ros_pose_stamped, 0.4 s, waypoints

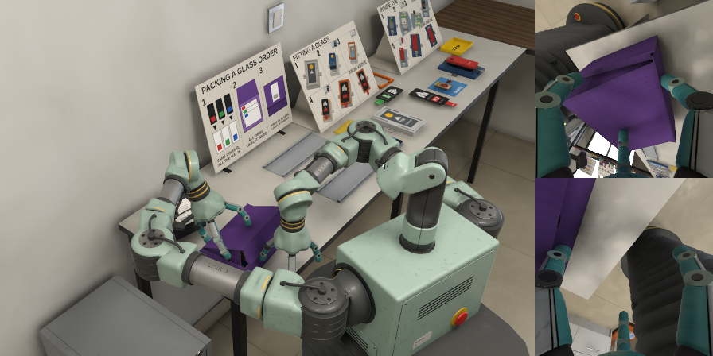R 345 66 51, -1 0 -100, -90 -43 1, 142, tips 0 -85 145, 71 41 146, -71 41 146. L 498 168 93, -30 -28 -91, 79 47 -41, 121, tips 0 65 148, 60 -35 147, -61 -35 146. Base. Camera -510 704 1134, 67 -44 -60, -55 -83 0
right_pose: {position: {x: 0.3449, y: 0.0655, z: 0.0514}, orientation: {x: 0.846, y: -0.534, z: -0.002, w: 0.003}}
right_gripper: {position: 0.1421}
right_thumb: {thumb_x: 0.0000, thumb_y: -0.0853, thumb_z: 0.1449}
right_index: {index_x: 0.0708, index_y: 0.0407, index_z: 0.1465}
right_middle: {middle_x: -0.0714, middle_y: 0.0407, middle_z: 0.1462}
left_pose: {position: {x: 0.4978, y: 0.1678, z: 0.0928}, orientation: {x: -0.475, y: -0.854, z: 0.202, w: 0.064}}
left_gripper: {position: 0.1210}
left_thumb: {thumb_x: 0.0000, thumb_y: 0.0648, thumb_z: 0.1475}
left_index: {index_x: 0.0605, index_y: -0.0352, index_z: 0.1466}
left_middle: {middle_x: -0.0611, middle_y: -0.0355, middle_z: 0.1463}
base: {forward: 0.0000, left: 0.0000, turn_left: 0.000}

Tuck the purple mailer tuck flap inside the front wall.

right_pose: {position: {x: 0.3482, y: 0.0681, z: 0.0566}, orientation: {x: 0.847, y: -0.532, z: -0.001, w: 0.001}}
right_thumb: {thumb_x: 0.0000, thumb_y: -0.0882, thumb_z: 0.1435}
right_index: {index_x: 0.0711, index_y: 0.0408, index_z: 0.1463}
right_middle: {middle_x: -0.0711, middle_y: 0.0410, middle_z: 0.1460}
left_pose: {position: {x: 0.4975, y: 0.1671, z: 0.0941}, orientation: {x: -0.470, y: -0.853, z: 0.218, w: 0.065}}
left_gripper: {position: 0.1181}
left_thumb: {thumb_x: 0.0000, thumb_y: 0.0617, thumb_z: 0.1478}
left_index: {index_x: 0.0600, index_y: -0.0352, index_z: 0.1468}
left_middle: {middle_x: -0.0608, middle_y: -0.0350, middle_z: 0.1464}
base: {forward: 0.0000, left: -0.0001, turn_left: 0.000}
